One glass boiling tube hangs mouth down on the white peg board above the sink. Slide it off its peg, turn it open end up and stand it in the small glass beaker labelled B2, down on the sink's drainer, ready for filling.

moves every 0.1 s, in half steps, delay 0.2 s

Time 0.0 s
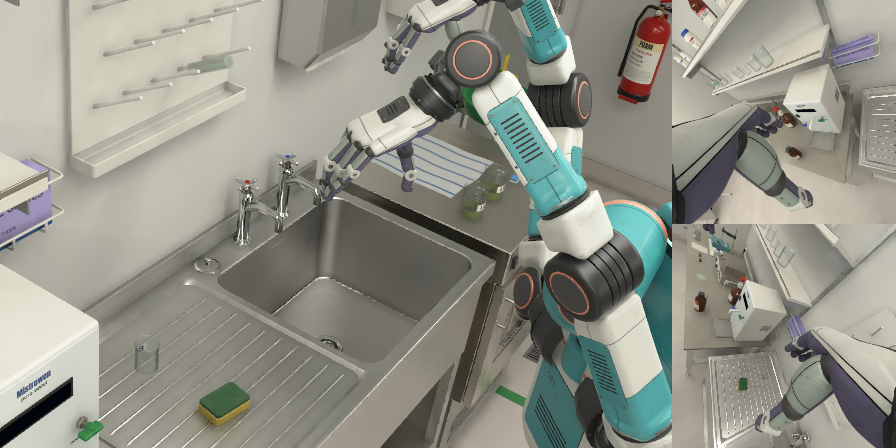C533 R561658618500600500402500479093t515490622i521603619m504605623r487605619l472601598e627677642 L535663529500600500598500521093t515510622i521397619m504395623r487394619l472398598e611672504

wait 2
Li501500500r500508502l500502501
Li502500500m501500500r500536501l501519507
Li502500500m502500500r501558485l504543503
Lr503559464l509560482
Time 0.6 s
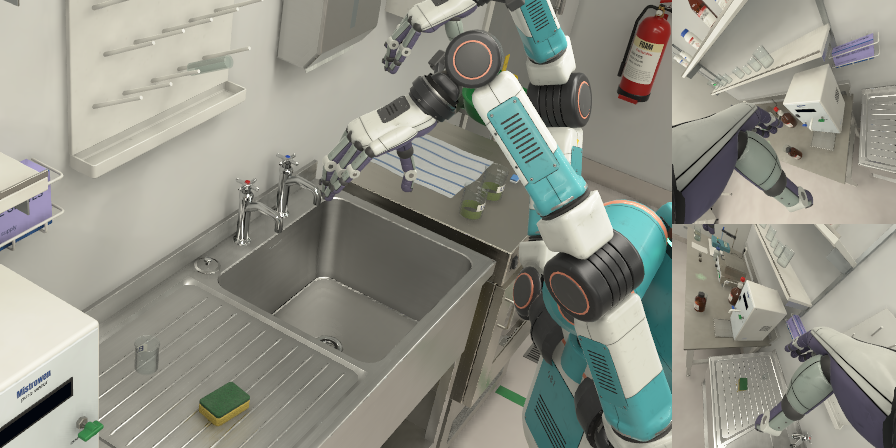C533 R561658618500600500402500479093t515490622i521603619m504605623r487605619l472601598e627677642 L535663529500600500598500521093t515510622i521397619m504395623r487396620l472399599e611672504

Lr504537462l509547467
Lr503515473
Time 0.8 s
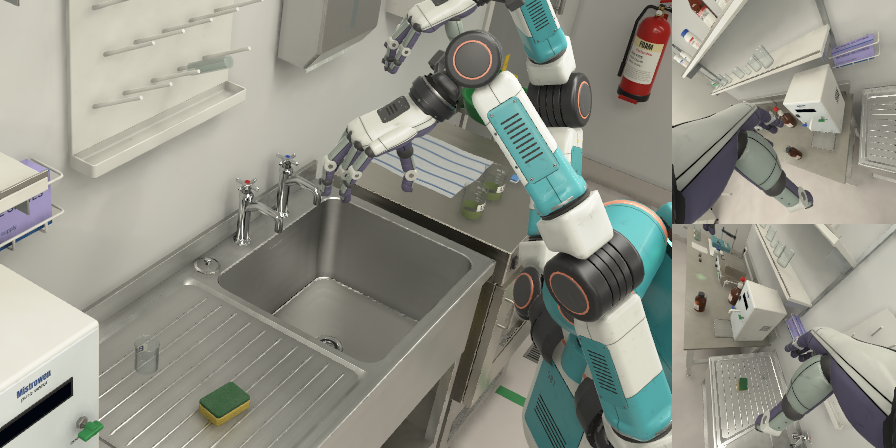C533 R561658618500600500402500479093t515490622i521603619m504605623r487605619l472601598e627677642 L535663529500600500598500521093t515510622i523397619m505395623r487431620l473420605e611672504

Ll502505488
Lr500501495l502501498
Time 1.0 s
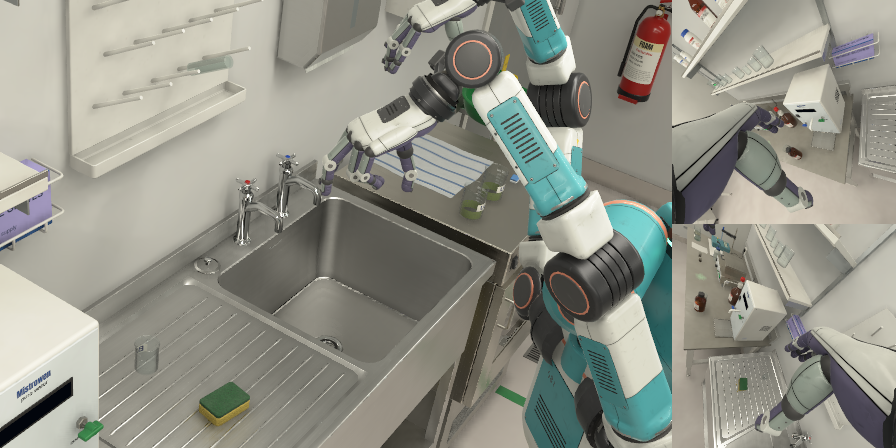C533 R561658618500600500402500479093t515490622i521603619m504605623r487605619l472601598e627677642 L535663529500600500598500521093t515510622i523397619m506395623r490464591l479461587e611672504

Ll501501498
Ri501500500r500493502l500498501 Lr500501498
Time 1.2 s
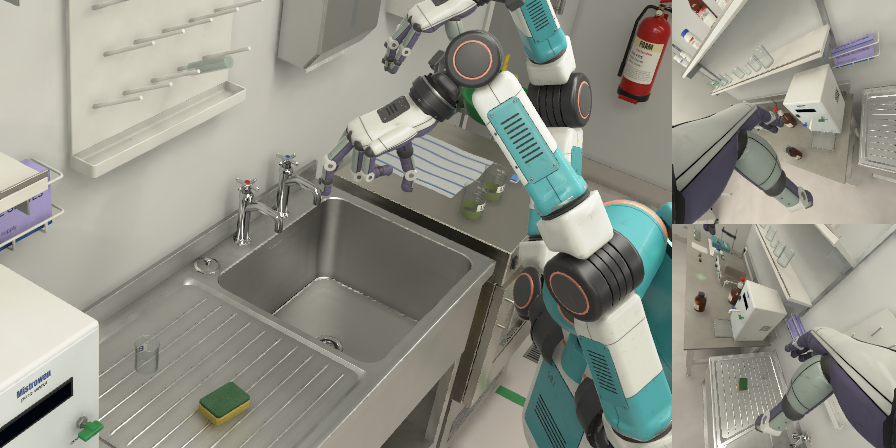C533 R561658618500600500402500479093t515490622i521603619m504605623r487605619l472601598e627677642 L535663529500600500598500521093t515510622i523397619m506395623r491468581l481466574e611672504

Ri502500500m501500500r500464501l501481507 Ll501501498
Rm502500500r501442485l504457503 Lr500500499l501500498
Rm502500500r503440464l509440482
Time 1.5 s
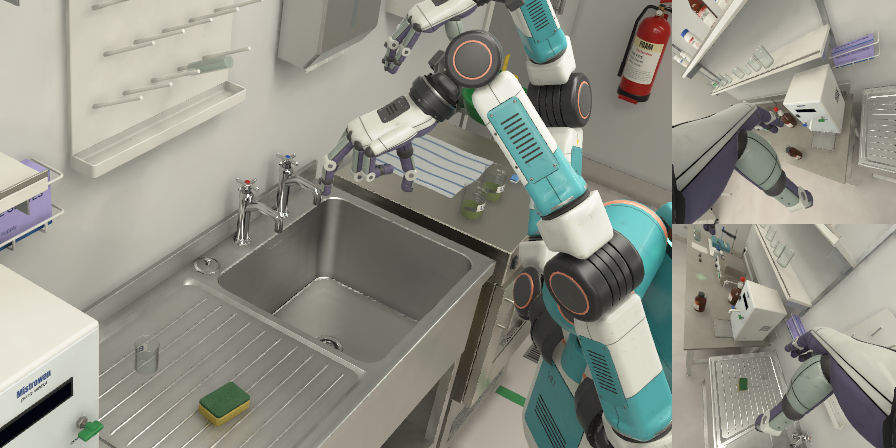C533 R561658618500600500402500479093t515490622i521603619m504605623r487604620l472601599e627677642 L535663529500600500598500521093t515510622i523397619m506395623r491468579l481467573e611672504

Ri501500500r504463462l509453467
Rr503485473
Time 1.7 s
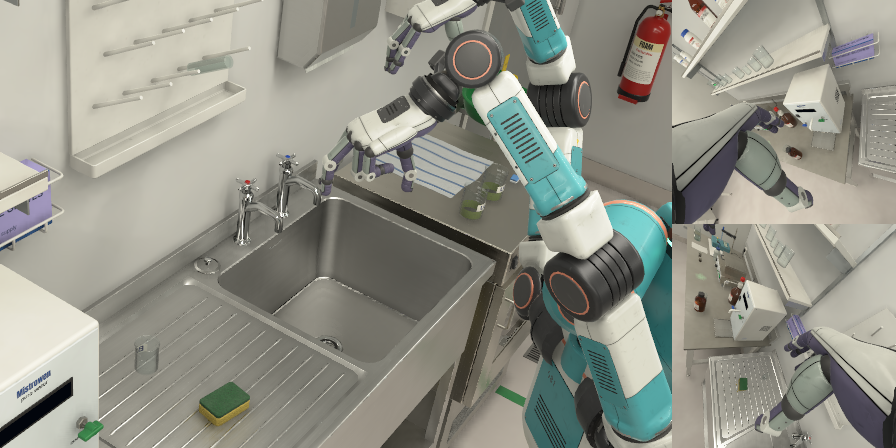C533 R561658618500600500402500479093t515490622i523603619m505605623r487569620l473580605e627677642 L535663529500600500598500521093t515510622i523397619m506395623r491469578l481468572e611672504

Rl502495488
Rr500499495l502498494
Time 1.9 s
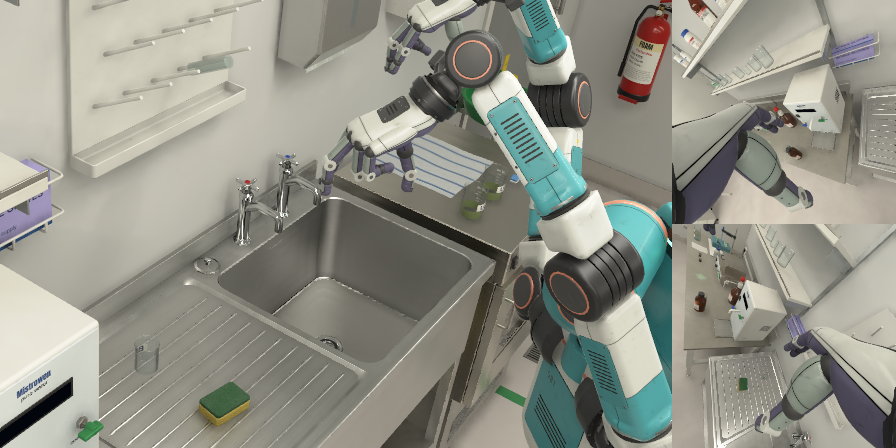C533 R561658618500600500402500479093t515490622i523603619m506605623r490535591l479539587e627677642 L535663529500600500598500521093t515510622i523397619m506395623r491469578l481468571e611672504

R495502507501502502500t500504500i500497501m500496500r500500497
R487508519502508506500t500505500i500496501m500495500
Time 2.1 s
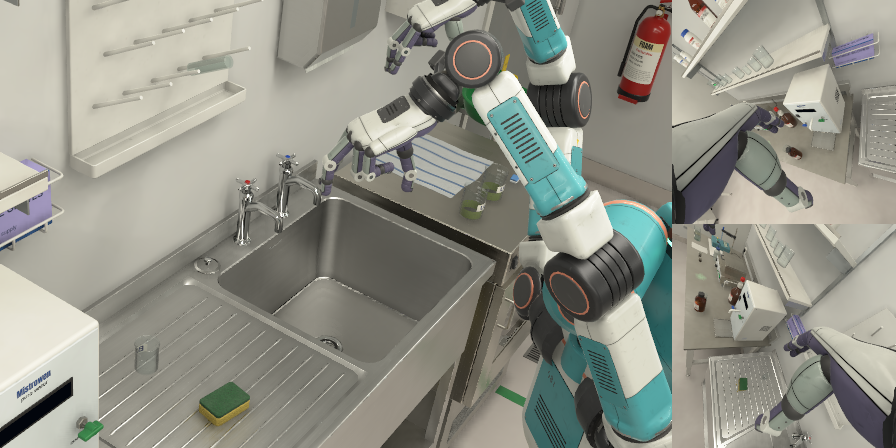C533 R561658618500600500402500479093t515490622i524603619m506605623r491532581l481534574e627677642 L535663529500600500598500521093t515510622i523397619m506395623r491468578l481468571e611672504

R474518535502514512500t500505500m500495500
R463526552504520517500t500504500m500496500 L503498500
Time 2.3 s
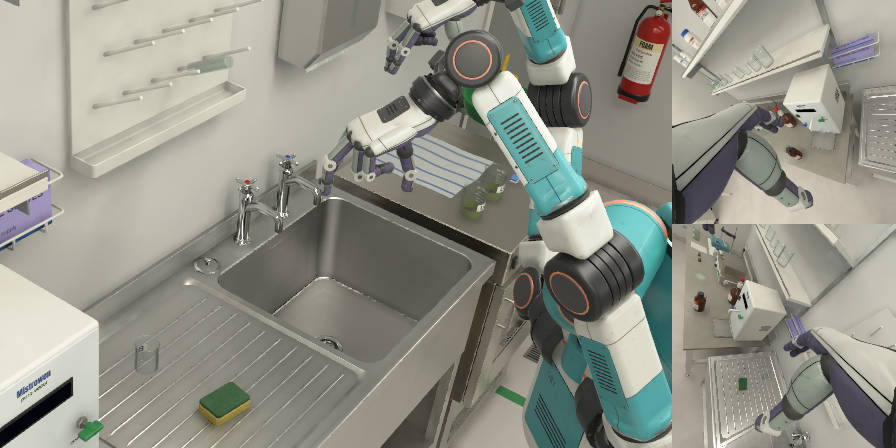C533 R560658618499600500402499479093t515491622i524603619m506604623r491532579l481532572e627677642 L535663529500600500598500521093t515510622i523397619m506395623r491468578l481468571e611672504

R455530564507524520500
R450534568508526522500i500497501m500499500
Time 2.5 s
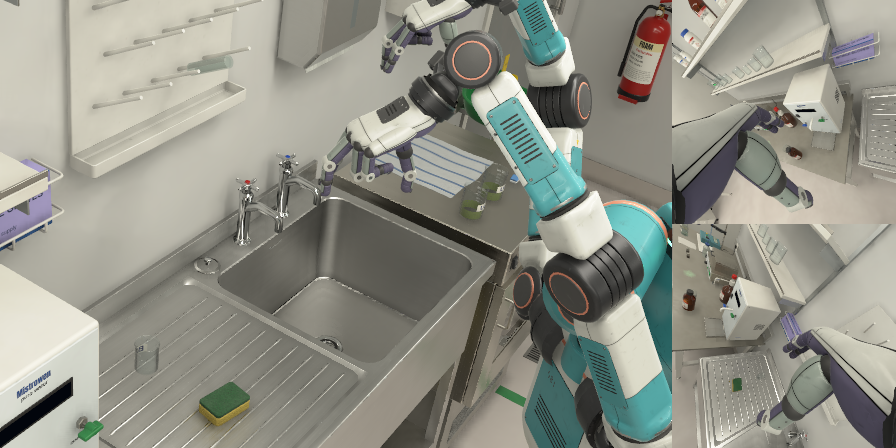C533 R558660622496600501401496484090t515495622i524600620m506600623r491532578l482532571e628679644 L535663529500600500598500521093t515510622i523397619m506395623r491468578l481468571e610672504

R446536569508528525500i500498501m500499500
R446536569508528525500
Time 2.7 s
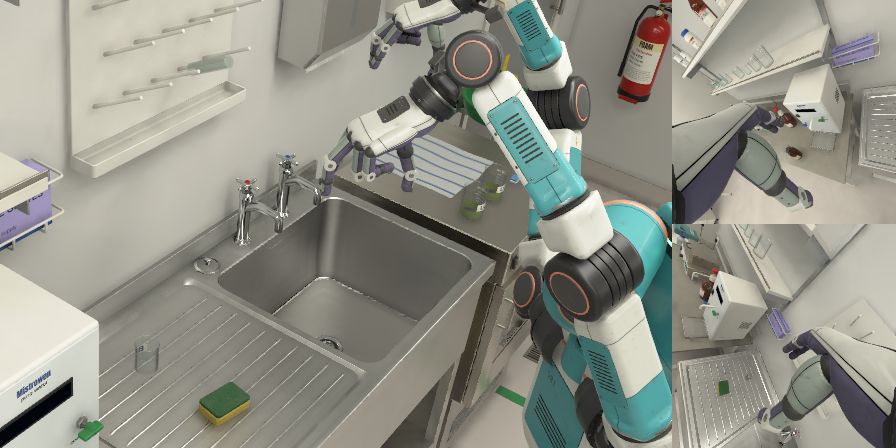C533 R552664629488599504401489493087t515497622i524599620m506598623r491532578l482532571e629682649 L536663529500600500598500521093t515510622i523397619m506395623r491468578l481468571e611672504

R447534571508528525500
R446536572507528523500
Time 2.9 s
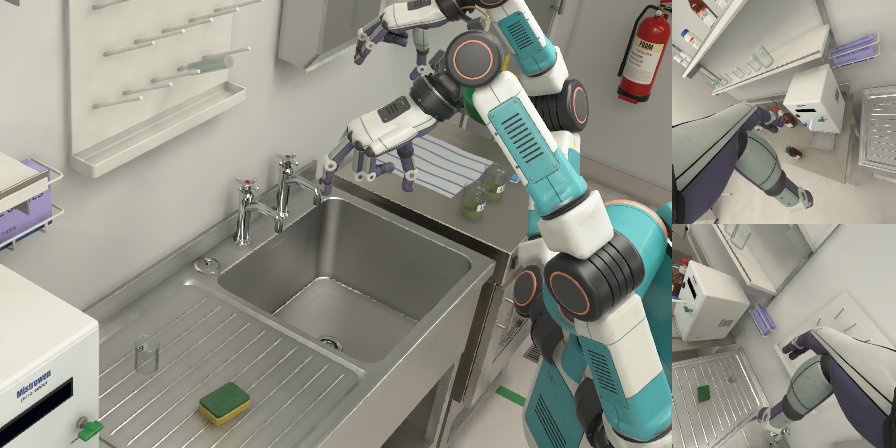C533 R546668637480598509402480503086t515497622i524597621m506598623r491532578l482532571e630686653 L536663529500600500598500521093t515510622i523397619m506395623r491468578l481468571e611671504

R444536570507528523500
R446536569508528525500 L500500500
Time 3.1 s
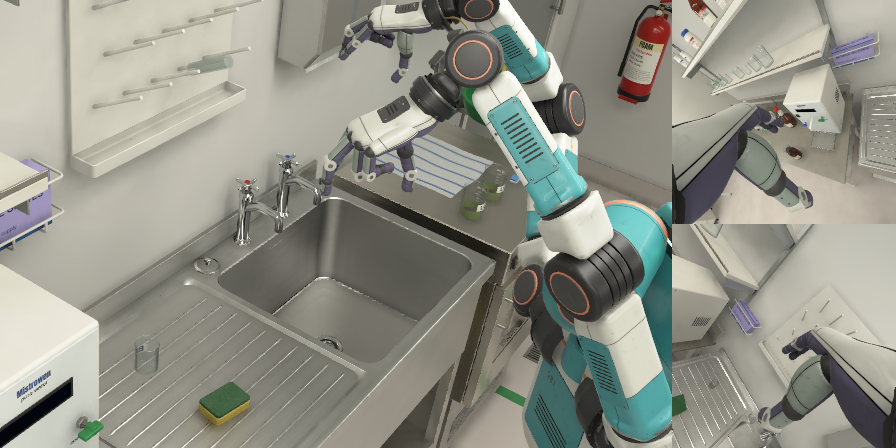C533 R540672645472595514405471513085t515497622i524597621m506598623r491532578l482532571e631690657 L536663529500600500598500521093t515510622i523397619m506395623r491468578l481468571e611671504

R446536569509528524500
R446536569509528524500
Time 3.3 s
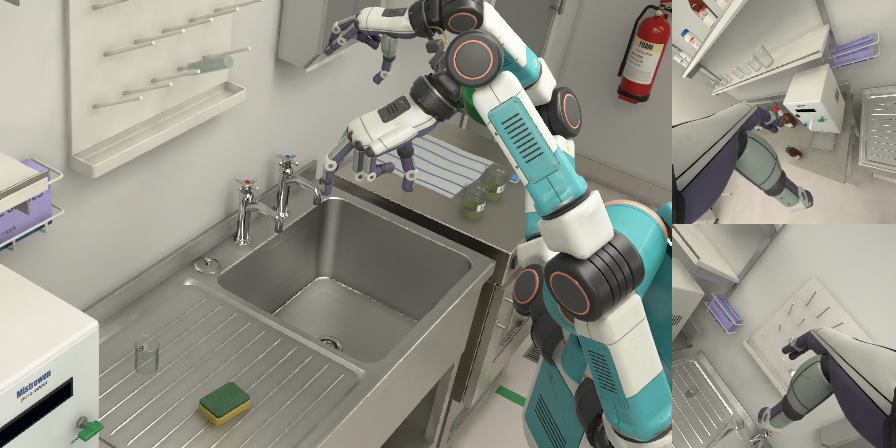C533 R533676653466592519410462522085t515497622i524597621m506598623r491532578l482532571e630694660 L536662529500600500598500521093t515510622i523397619m506395623r491468578l481468571e611671504

R444538570508530525500
R444538570508530525500
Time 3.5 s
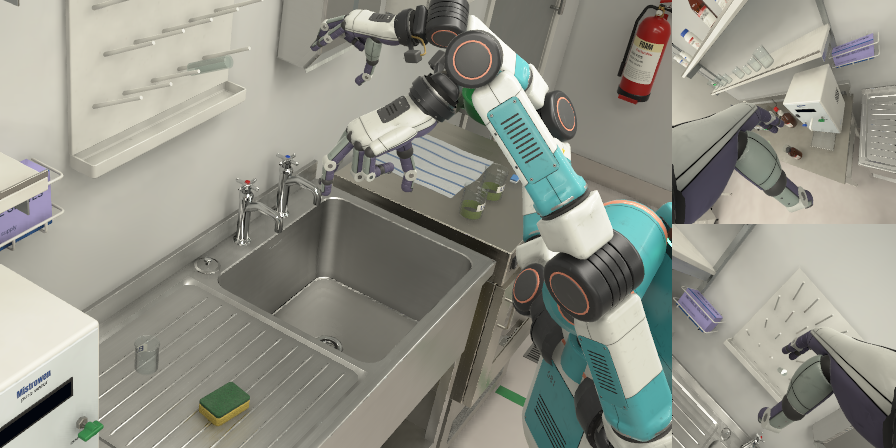C533 R527679661460588526417454530085t515497622i524597621m506598623r491532578l482532571e629698663 L535663529500600500598500521093t515510622i523397619m506395623r491468578l481468571e611672504

R443538569507528523500
R443536569508528522500
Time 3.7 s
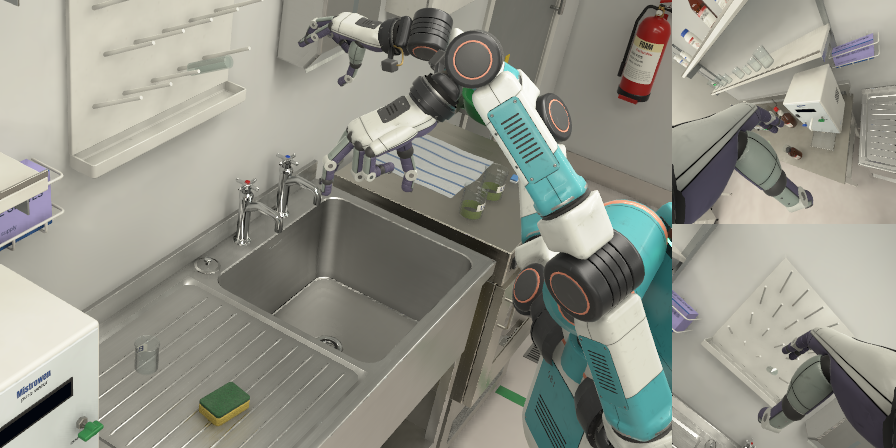C533 R520683669456583533425445537085t515497622i524597621m506598623r491532578l482532571e627701665 L536663529500600500598500521093t515510622i523397619m506395623r491468578l481468571e611671504

R444536570509530524500e464512501
R444536570508528525500e457512499
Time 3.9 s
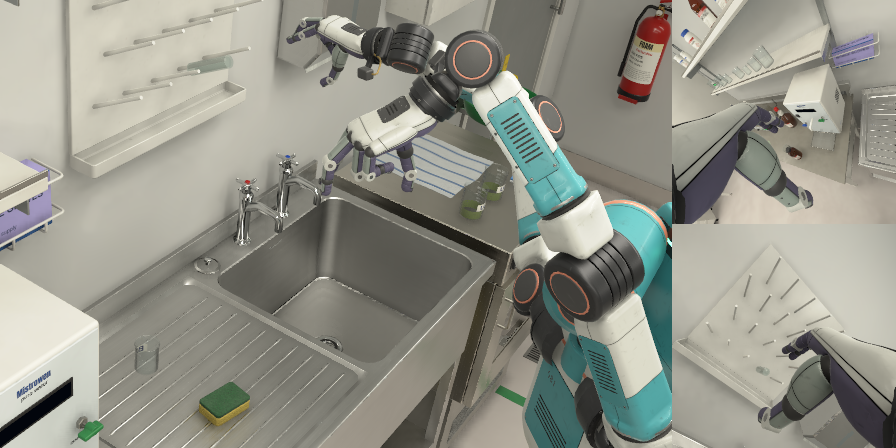C533 R514688677453578540435438544085t515497622i524597621m506598623r491532578l482532571e624704666 L536663529500600500598500521093t515510622i523397619m506395623r491468578l481468571e611671504

R443538569508528525500e449514498
R443538572508528525500e441510492
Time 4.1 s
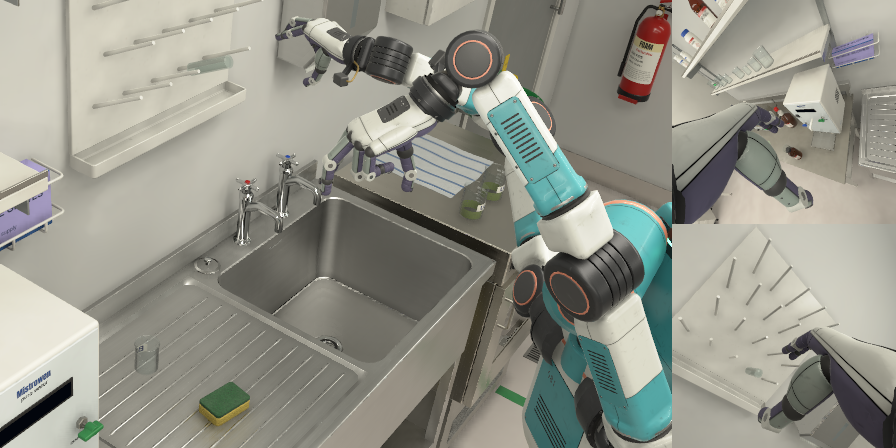C533 R507691685451573548445432548085t515497622i524597621m506598623r491532578l482532571e620705666 L536663529500600500598500521093t515510622i523397619m506395623r491468578l481468571e611672504

R442538567508526522500
R441538563507522520500
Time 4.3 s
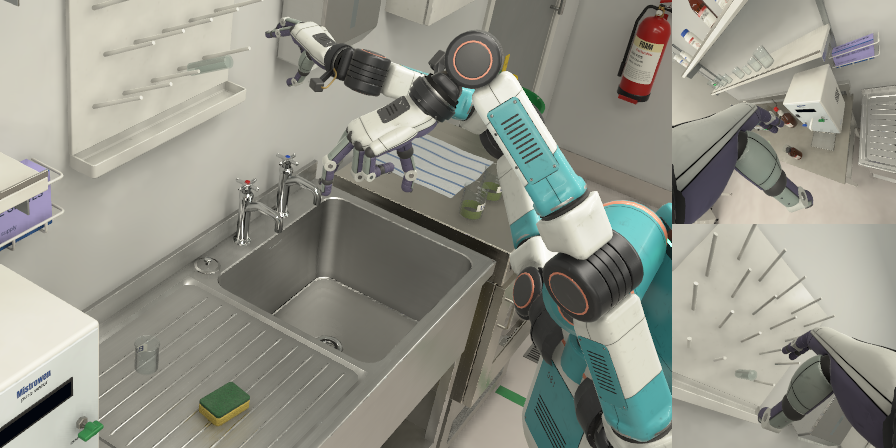C533 R501696693450567555457426552085t515497622i524597621m506598623r491532578l482532571e615706666 L535663529500600500598500521093t515510622i523397619m506395623r491468578l481468571e611672504

R440536556506516516500
R442536549503512510500
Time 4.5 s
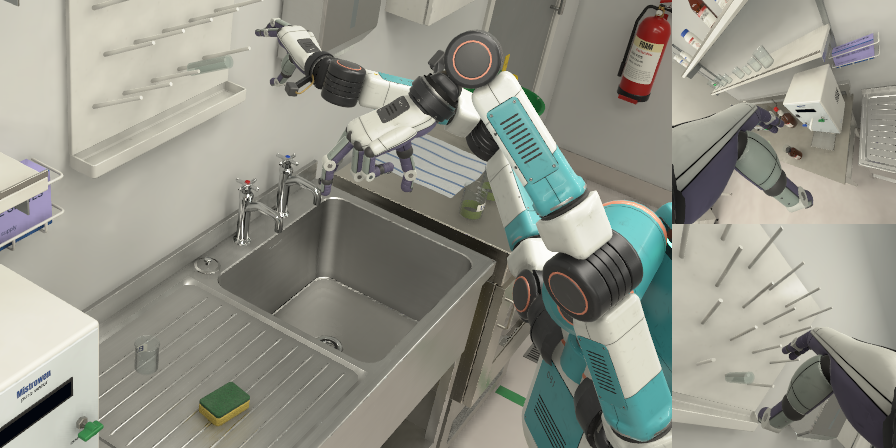C533 R494700701451562562468422553085t515497622i524597621m506598623r491532578l482532571e607707664 L535663529500600500598500521093t515510622i523397619m506395623r491468578l481468571e610672504

R453530537502506506500
R465520524
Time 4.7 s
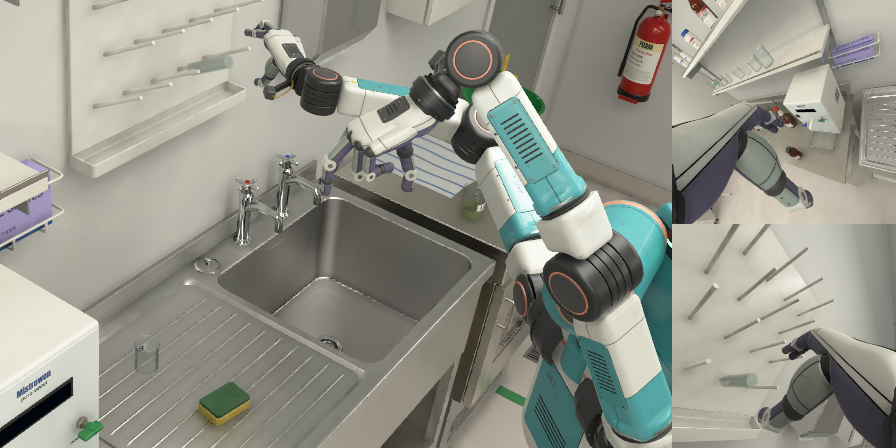C533 R488704708451557566477419554085t515497622i524597621m506598623r491532578l482532571e599708661 L535663529500600500598500521093t515510622i523397619m506395623r491468578l481468571e610672504

R482508513
R495502504
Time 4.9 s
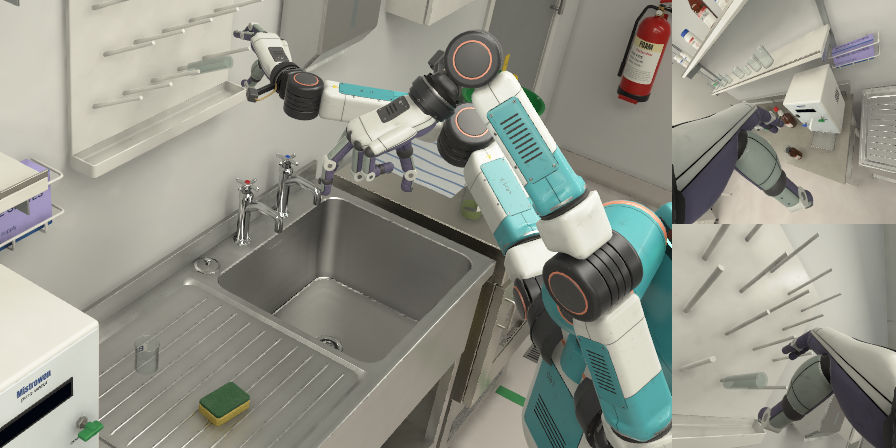C533 R482708712452556568480418553085t515497622i524597621m506598623r491532578l482532571e593708658 L535663529500600500598500521093t515510622i523397619m506395623r491468578l481468571e611672504

hold
hold
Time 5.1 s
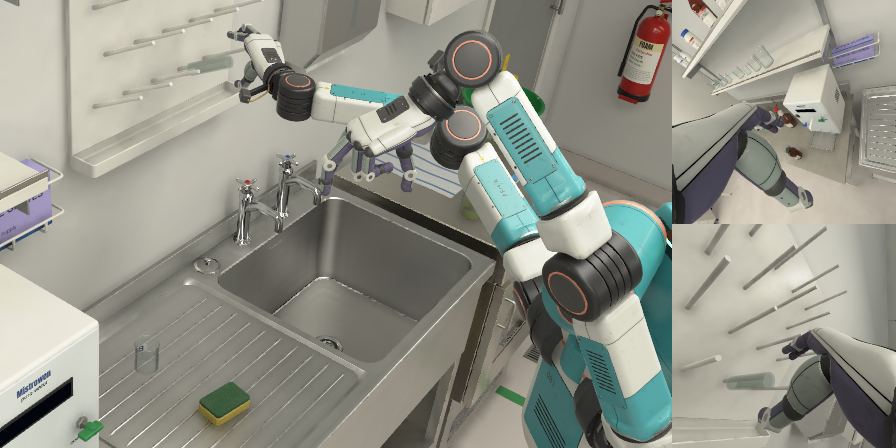C533 R479709714452556568480418553085t515497622i524597621m506598623r491532578l482532571e590709657 L535663529500600500598500521093t515510622i523397619m506395623r491468578l481468571e610672504

hold
hold
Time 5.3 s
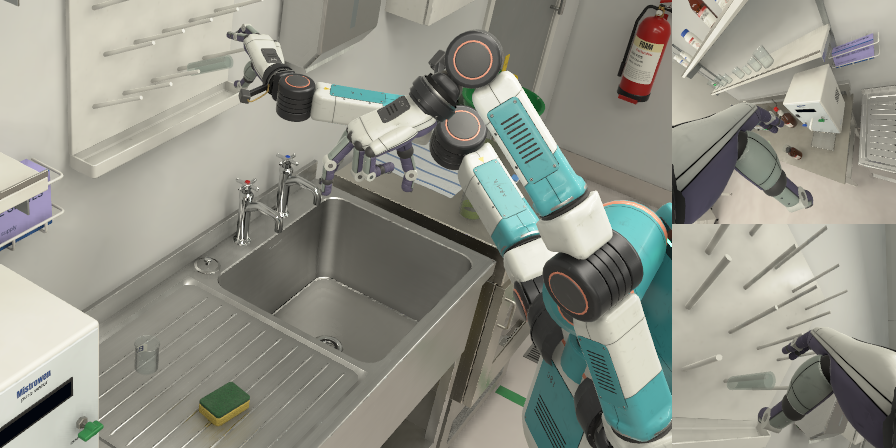C533 R479709714452555568480418553085t515497622i524597621m506598623r491532578l482532571e590709657 L535663529500600500598500521093t515510622i523397619m506395623r491468578l481468571e610672504

hold
R503498500
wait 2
R500500500
R494504505t500504500i500496501m500496500
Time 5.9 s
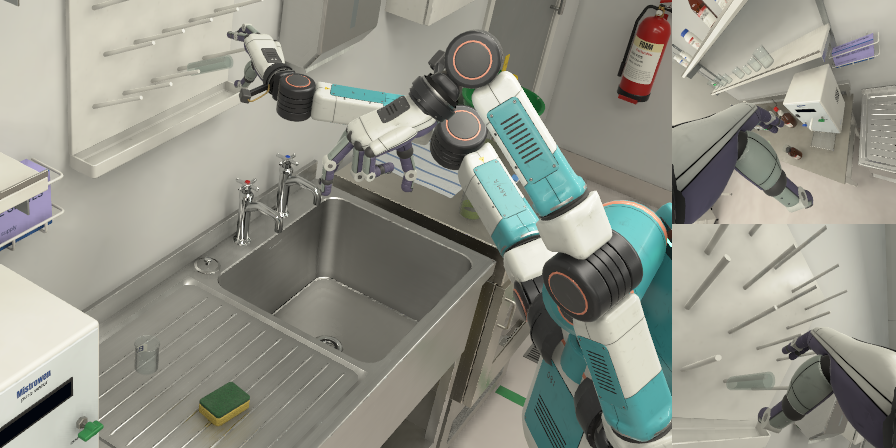C533 R480709714452555568480418553085t515497622i524597621m506598623r491532578l482532571e590709657 L535663529500600500598500521093t515510622i523397619m506395623r491468578l481468571e610672504

R488510513t500507500i500493502m500493500
R480514520t500510500i500491502m500490500
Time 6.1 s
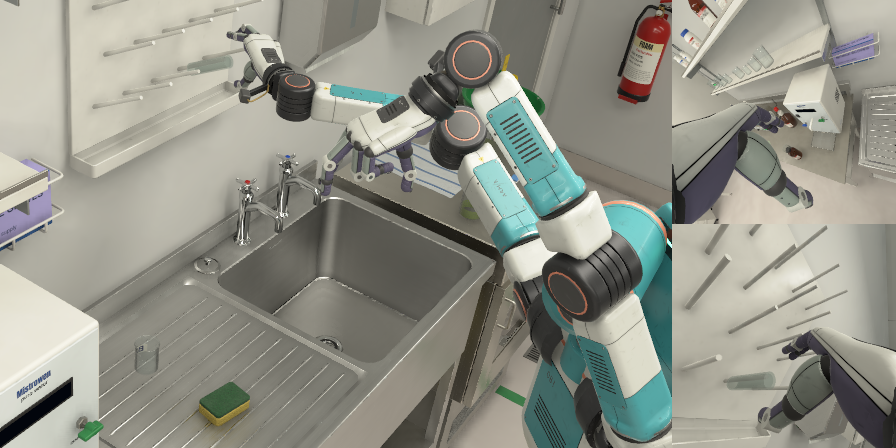C533 R479709714452556568480418553085t515497622i524597621m506597623r491532578l482532571e590709657 L535663529500600500598500521093t515510622i523397619m506395623r491468578l481468571e610672504

R475518523500498500500t500511500i500490501m500489500
R477518522t500510500i500489500m500489500
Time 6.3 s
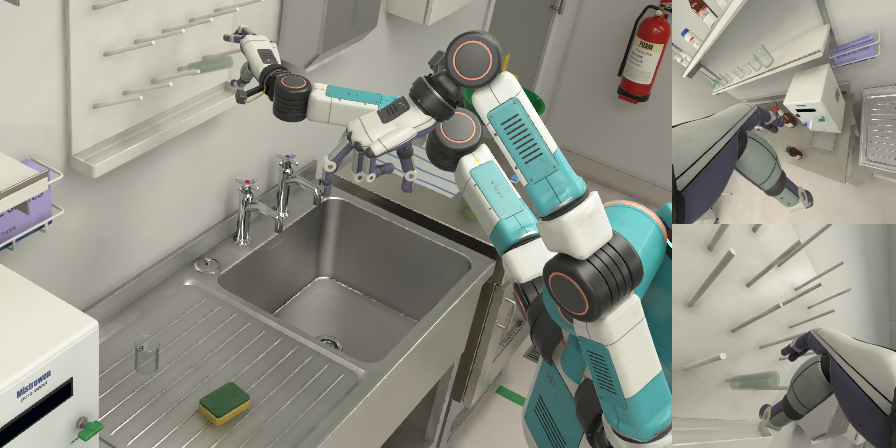C533 R477711716452556568480418553075t515502622i524592622m506592623r491532578l482532571e588710656 L536663528500600500598500522093t515510622i523397619m506395623r491468578l481468571e611672504

R486512517t500507500i500490500m500489500
R494504508t500506500i500490500m500489500
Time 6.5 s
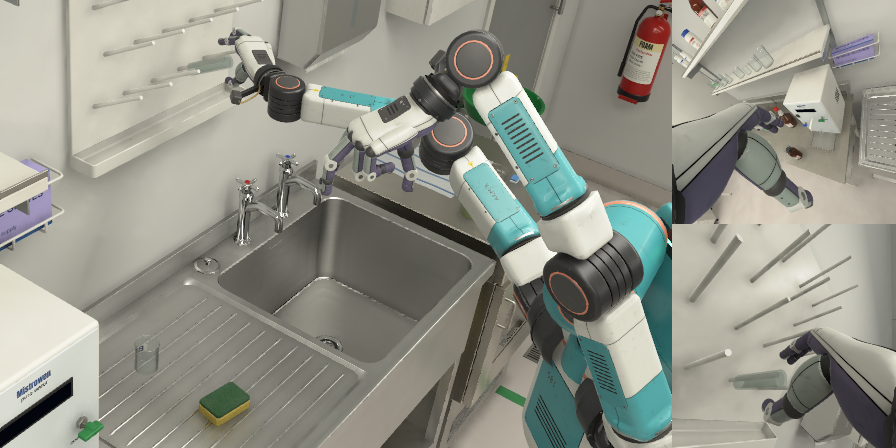C533 R474713718451556567480418553061t515509622i524585623m506585623r491532578l482532571e584711654 L535663529500600500598500521093t515510622i523397619m506395623r491468578l481468571e610672504

Rt500505500i500490500m500489500
Rt500506500i500489500m500489500
